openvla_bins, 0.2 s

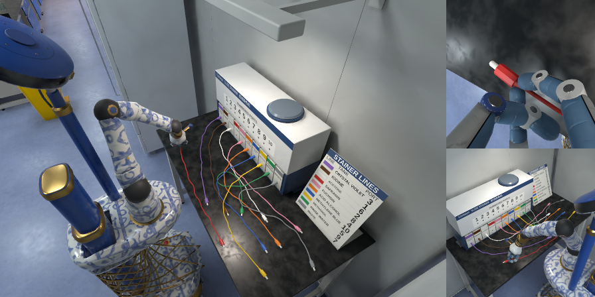R -254 -37 1448, -7 27 96, 18 95 -25, 14, tips 0 29 102, 8 1 144, -9 1 144. Base. Camera 1892, -3 -71 -70

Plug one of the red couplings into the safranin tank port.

150 125 128 129 147 148 22 128 128 128 128 128 128 128 128 128 128 128 128
